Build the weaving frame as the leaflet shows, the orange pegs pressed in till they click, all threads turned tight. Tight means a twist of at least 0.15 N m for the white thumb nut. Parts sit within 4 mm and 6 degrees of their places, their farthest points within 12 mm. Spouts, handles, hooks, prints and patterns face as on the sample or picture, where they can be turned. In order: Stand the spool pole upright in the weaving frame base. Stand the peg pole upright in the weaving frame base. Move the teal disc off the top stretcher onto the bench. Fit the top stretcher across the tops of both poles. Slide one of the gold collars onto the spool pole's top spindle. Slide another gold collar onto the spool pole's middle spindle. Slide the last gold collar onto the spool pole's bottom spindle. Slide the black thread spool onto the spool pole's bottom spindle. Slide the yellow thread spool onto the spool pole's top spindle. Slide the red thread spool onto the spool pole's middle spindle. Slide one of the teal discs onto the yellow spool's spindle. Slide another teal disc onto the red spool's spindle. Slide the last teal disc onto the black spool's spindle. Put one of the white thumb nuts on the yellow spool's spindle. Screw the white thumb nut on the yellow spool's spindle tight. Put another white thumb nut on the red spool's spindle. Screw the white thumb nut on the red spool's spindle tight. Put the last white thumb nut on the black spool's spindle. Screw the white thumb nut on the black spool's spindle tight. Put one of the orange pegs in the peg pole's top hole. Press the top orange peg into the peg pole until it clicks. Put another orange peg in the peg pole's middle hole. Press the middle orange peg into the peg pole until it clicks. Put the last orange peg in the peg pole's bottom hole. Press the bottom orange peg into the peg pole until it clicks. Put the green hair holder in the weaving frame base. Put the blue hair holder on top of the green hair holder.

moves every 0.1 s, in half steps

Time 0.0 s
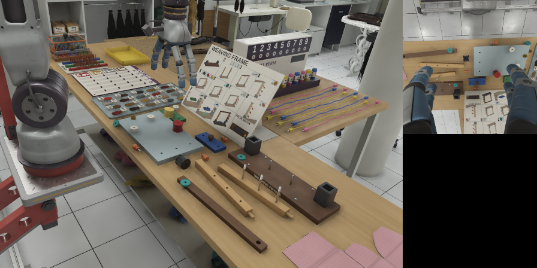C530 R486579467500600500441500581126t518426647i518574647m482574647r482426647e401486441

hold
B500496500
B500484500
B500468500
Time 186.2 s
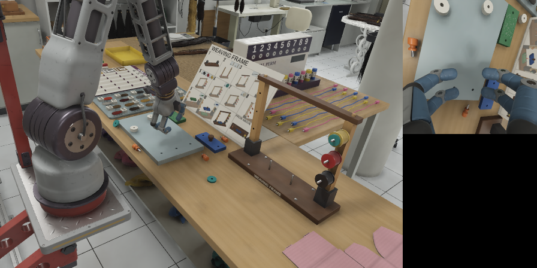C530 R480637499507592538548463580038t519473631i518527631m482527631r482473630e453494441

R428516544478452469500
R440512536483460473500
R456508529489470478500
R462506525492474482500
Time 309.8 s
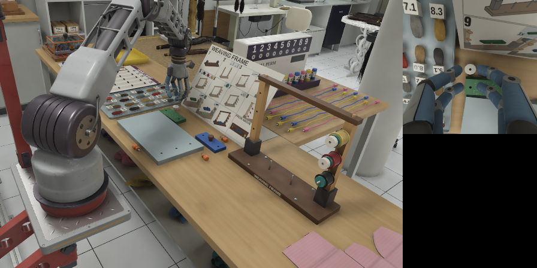C530 R485644572499600500572500431024t519480647i518520647m482520646r482480647e459536493

hold
hold
R500508500
R500520500
R501538498
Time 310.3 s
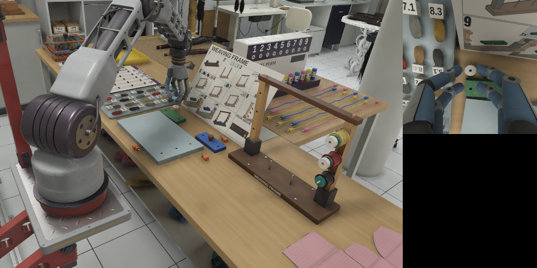C530 R485646572499600500572500431024t519480647i518520647m482520646r482480647e459537494

R499550497499500497500
R498548499
R498536499
R502522501
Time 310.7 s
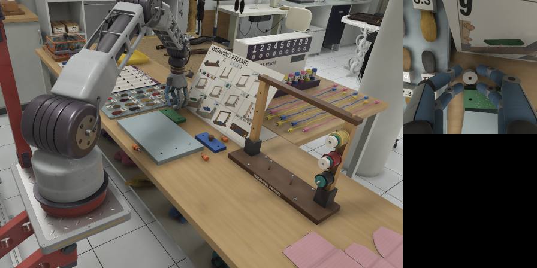C530 R485655572500600499572499431024t519480647i518520647m482520646r482480647e460541496

R500510500
R500504500
hold
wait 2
Rt500503500i500496500m500497500r500503500
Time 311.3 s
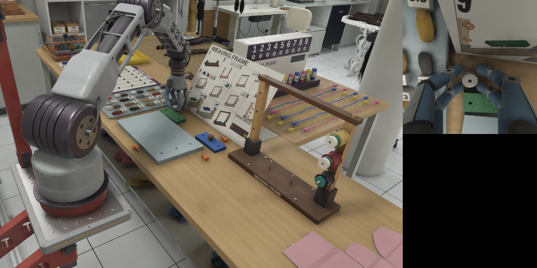C530 R485657572501600500572499431024t519480647i518520647m482520646r482480647e460542497

Rt500505500i500495500m500495500r500505500
Rt500505500i500494500
Rt500505500i500494500m500495500r500505500
Rt500505500i500495500m500495500r500505500
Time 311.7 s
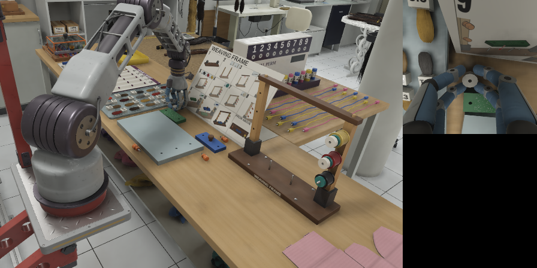C530 R485657572501600500572499431011t519486647i518513647m482514647r482486647e460542497

Rt500502500i500499500m500498500r500502500
Rt500504499i500494498m500494498r500506498
Rt500501500i500499500m500499500r500501500
Rt500501499i500497499m500498499r500503499
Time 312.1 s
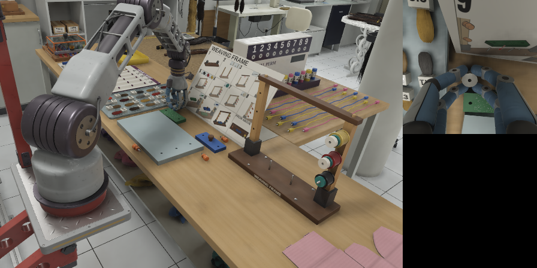C530 R485657572501600500572499431005t519489646i518510647m482511646r482489646e460542497

Rt500504498i500493497m500494497r500507497
Rt500506497i500490496m500491496r500509496
Ri500492497
Rm500494498
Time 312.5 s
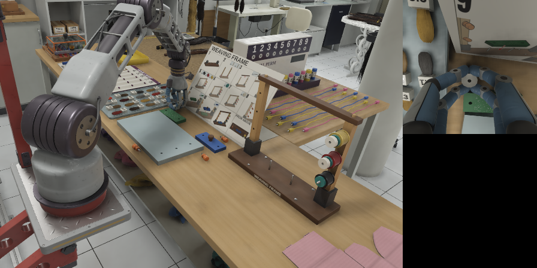C530 R485657572501600500572499431000t519492645i518506645m482507644r482492645e460542497

hold
R500498500r500506498
R500490500
R500476500m500495498
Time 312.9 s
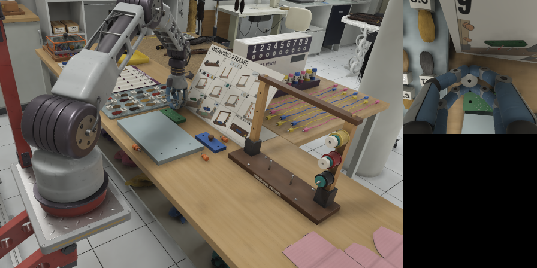C530 R485655572501600500572499431000t519492645i518506645m482507644r482493645e460542497

R503464493502494501500
R509454482503484499500
R519458465504468495500
R528472447506452492500
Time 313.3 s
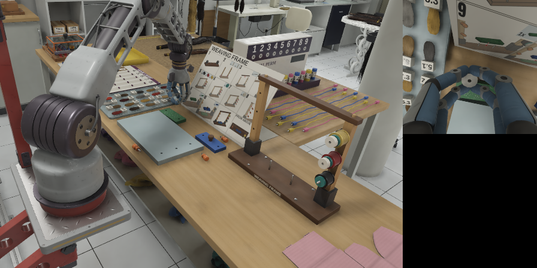C530 R488647567503600503583499444000t519492645i518506645m482507644r482493645e460534492

R536484433507440488500
R538490427505436487500
R539492425504434484500
R540494423505434483500
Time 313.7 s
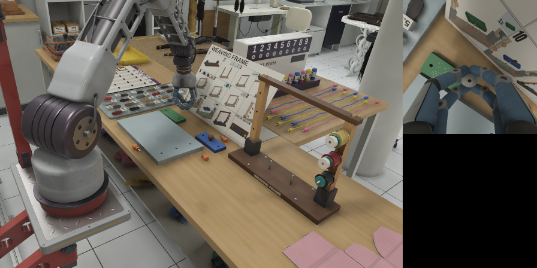C530 R496644551510599510599491489000t519492645i518506645m482507644r482493645e461521481

R540492423505434483500
R540492423503434482500
R540492423502436479500
R542492424502436475500
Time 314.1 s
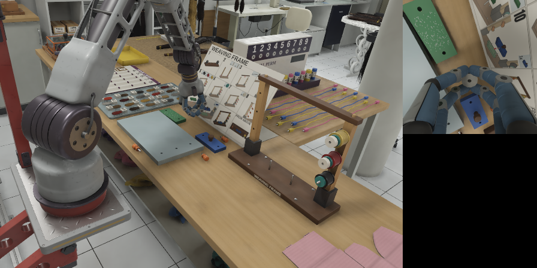C530 R505643535517597520591477535000t519492645i518506645m482507644r482493645e464512469

R543492422500436474500
R541492422499438471500
R543492421498440469500
R544492419496440468500
